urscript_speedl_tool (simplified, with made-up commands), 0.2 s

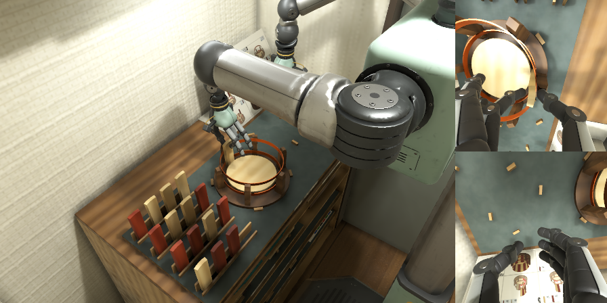R 167 752 1120, 0 100 0, -69 0 -72, 24, tips 0 -22 145, 23 20 146, 0 20 146, -23 20 146. L -45 814 910, 10 99 -9, -79 14 60, 17, tips 0 19 145, 23 -81 144, 0 -16 147, -23 -82 143. Base. Camera 951, -4 68 73, 100 5 0

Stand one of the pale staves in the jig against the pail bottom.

right: speedl(in_tool([0.000, 0.000, 0.000, 0.00, 0.00, 0.00]), a=5)
right: rq_move(206)
right: set_thumb([0.000, 0.000, 0.000])
right: set_index([0.000, 0.000, 0.000])
right: set_middle([0.000, 0.000, 0.000])
right: set_ring([0.000, 0.000, 0.000])
left: speedl(in_tool([-0.002, -0.002, -0.016, 0.00, 0.00, 0.00]), a=5)
left: rq_move(196)
left: set_thumb([0.000, 0.007, 0.000])
left: set_index([0.000, -0.032, -0.022])
left: set_middle([0.000, 0.000, 0.000])
left: set_ring([0.000, -0.032, -0.022])
set_base([0.000, 0.000, 0.00])
